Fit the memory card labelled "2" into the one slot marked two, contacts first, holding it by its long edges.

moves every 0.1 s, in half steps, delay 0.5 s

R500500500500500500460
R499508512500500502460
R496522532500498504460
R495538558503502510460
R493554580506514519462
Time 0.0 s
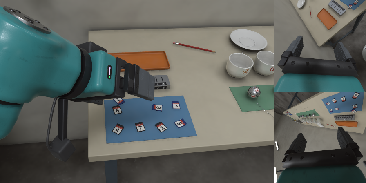C547 R498580321560570539420551532094 L435581446581558491451557434094

R492564590511528523500
R491562583513542524500
R493558578513552524500
R492552570514554522500
R493548558514556518500
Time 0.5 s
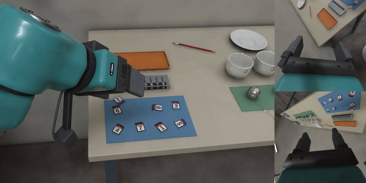C547 R497588333556574539418543537056 L435581446581558491452557434094

R494544554512558515500
R494542550511560513500
R495540546509560509500
R495538542509560507500
R496536540509560505500
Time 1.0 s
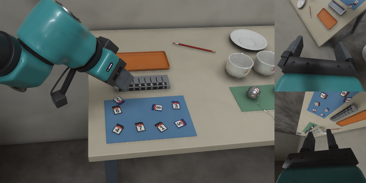C547 R495605354554581521442518579036 L435581446581558491452557434094

R496536538507560505500
R496538538508560503500
R496538534508560501500
R494540536506562499500
R494542534506562499500
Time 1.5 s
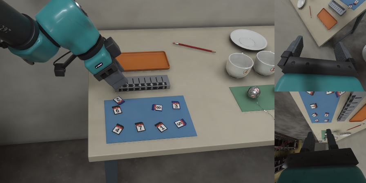C547 R494615366553585498494507600036 L435581446581558491452557434094

R494546536506562497500
R494550532502556496500
R492556533500548498500
R495554524500532500500
R498548516498516500500
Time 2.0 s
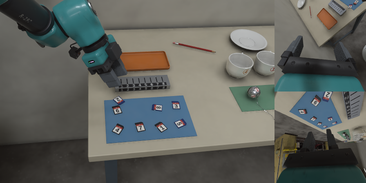C547 R493625374546585477545500590036 L435581446581558491452557434094

R499536508496504502500
R500524504498500502500
R500512500
R500504500
hold
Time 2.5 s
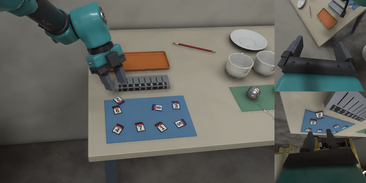C547 R492640382536585461575499567036 L435581446581558491452557434094

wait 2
R513510491
R524520485
R517526488498502502500
R506526497
R502520498500500500500
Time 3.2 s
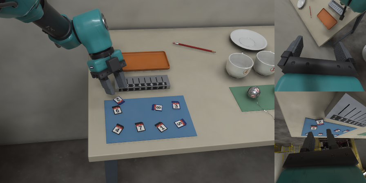C547 R492642382536585461574500567036 L435581446581558491452557434094

hold
R498502500
hold
hold
hold
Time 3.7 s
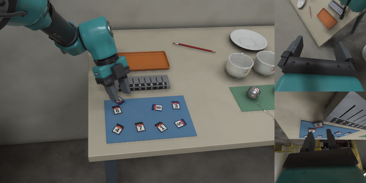C547 R495648380535585460575501566036 L435581446581558491452557434094

hold
R500506500
R500510502
R500512500
R500510500
R500508500
R500508500
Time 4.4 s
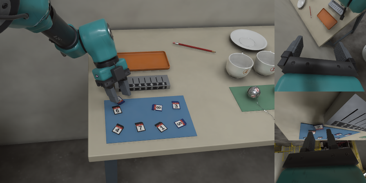C547 R495649380535585460575501567036 L435581446581558491452557434094

hold
R500504500
R500504500500500500480
hold
hold
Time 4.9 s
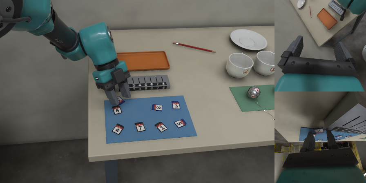C547 R495651380535585460575501567036 L435581446581558491452557434094

hold
hold
hold
R500504500500500498492
hold
hold
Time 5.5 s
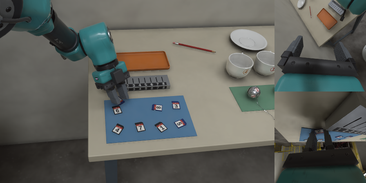C547 R495651380535585460575501567023 L435581446581558491452557434094

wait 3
R502498500
R502494498500496500500
R510490499500478500500
R518492498500456500500
R522496498502446500500
R522498498502446500500
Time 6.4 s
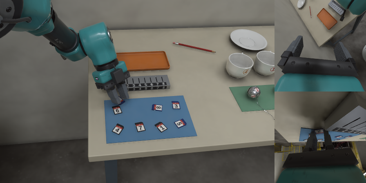C547 R495651380535585460574501567023 L435581446581558491452557434094

R522498498500444500500
R522500500500444500500
R522504498500446500500
R520506498502450500500
R512510499502468500500
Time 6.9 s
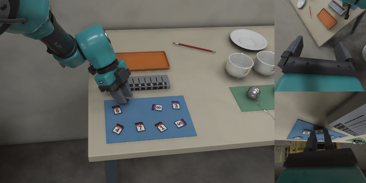C547 R499650379547585476545501589023 L435581446581558491452557434094

R504510500500486500514
hold
R502502498
hold
hold
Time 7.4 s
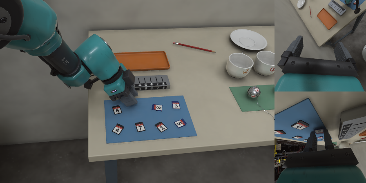C547 R504651379553585499501501600023 L435581446581558491452557434094

R502502500
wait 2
R502494500
R502486500500502496500
R498482498500502480500
R494484497500500462500
R490490499499498454500
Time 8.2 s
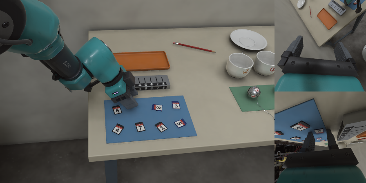C547 R504651379553585499500501600037 L435581446581558491452557434094

R490494501499498452500
R490494501501498452500
R490494499501498454500
R494498499501500470500
hold
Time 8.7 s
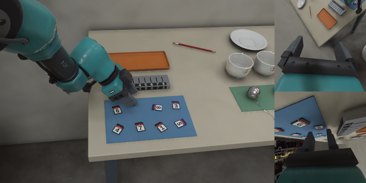C547 R503648379568573499500501600037 L435581446581558491452557434094

R500502500
hold
hold
hold
hold
